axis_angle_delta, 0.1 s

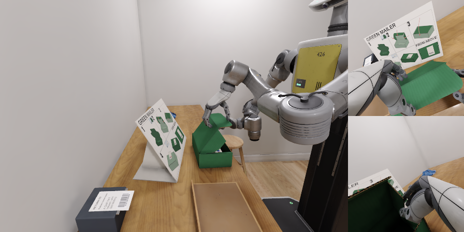R 542 -116 106, 88 31 -36, 42 -88 24, 14, tips 16 34 134, 24 66 136, 6 62 134, -11 61 130. L 542 26 202, -25 -10 -96, -96 -10 26, 76, tips 11 -5 134, 25 -97 136, 7 -97 135, -11 -97 131. Base. Camera 739 763 468, 1 -95 -31, -100 0 -4

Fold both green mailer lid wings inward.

right position: -2.0 -0.4 0.3; rotation: -0.64 0.41 0.65 0.1; gripper: 1.5; thumb: 0.0 0.1 0.0; index: 0.0 0.0 -0.1; middle: 0.0 0.4 0.1; ring: 0.0 0.6 0.1
left position: 0.2 -1.8 -1.7; rotation: 0.41 0.69 -0.59 7.8; gripper: 7.8; thumb: 0.0 0.1 0.0; index: 0.0 -0.1 0.0; middle: 0.0 0.0 0.0; ring: 0.0 -0.1 0.0
base: 0.0 0.0 0.0
